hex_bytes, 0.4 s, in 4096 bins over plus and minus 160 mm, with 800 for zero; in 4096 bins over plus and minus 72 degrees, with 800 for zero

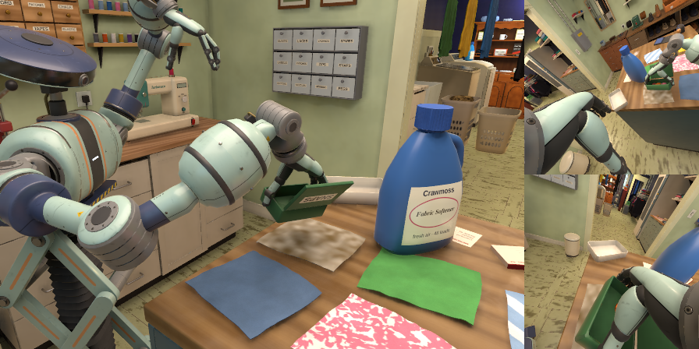R 65 321 719, -21 97 15, 82 9 57, 96, tips 14 -21 118, 21 115 117, 4 113 121, -12 113 118. L -181 58 973, 0 100 0, -100 0 3, 96, tips 15 12 123, 21 -106 124, 4 -106 125, -13 -107 122. Camera 429, 0 35 94, 100 0 0

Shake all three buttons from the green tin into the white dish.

AE8A957F97B894595C000800800800800800800800800800800800800800800800800800800000800800800800800800800800800800800800
